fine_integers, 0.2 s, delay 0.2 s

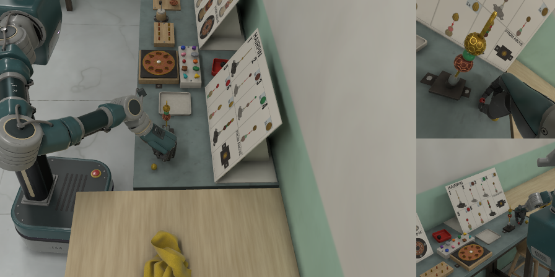R 476 -251 15, 0 0 -100, 99 -11 0, 3, tips 15 33 124, 16 58 126, 6 44 69, -10 40 61, -21 39 55. Base. Camera 560 -1099 1069, 4 66 -75, 100 4 8
47637,-25144,1533,-23345,-20986,11,306,1507,3296,12447,1571,5830,12568,650,4374,6875,-976,3998,6086,-2103,3925,5512,0,0,0

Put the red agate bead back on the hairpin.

47634,-24965,5159,-23520,-20753,28,50,1523,4014,12292,1666,5096,12349,649,4374,6610,-977,4100,5822,-2109,4067,5303,-13,-3,0
